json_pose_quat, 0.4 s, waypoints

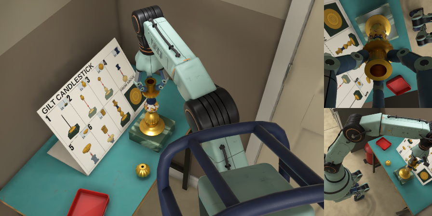R 428 -300 274, 0 0 -100, -58 81 0, 31, tips 0 -24 147, 21 12 147, -20 12 147. Base. Camera 1 430 1144, 30 -57 -76, -89 -47 0
{"arm": {"position": [0.428, -0.300, 0.274], "rotation": [0.001, 0.305, -0.952, -0.002], "gripper": 0.031, "thumb": [0.000, -0.024, 0.147], "index": [0.021, 0.012, 0.147], "middle": [-0.020, 0.012, 0.147]}, "base": [0.000, 0.000, 0.000]}

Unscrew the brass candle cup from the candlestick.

{"arm": {"rotation": [0.002, 0.190, -0.982, -0.005], "gripper": 0.037, "thumb": [0.000, -0.027, 0.147], "index": [0.022, 0.013, 0.146], "middle": [-0.022, 0.013, 0.146]}}
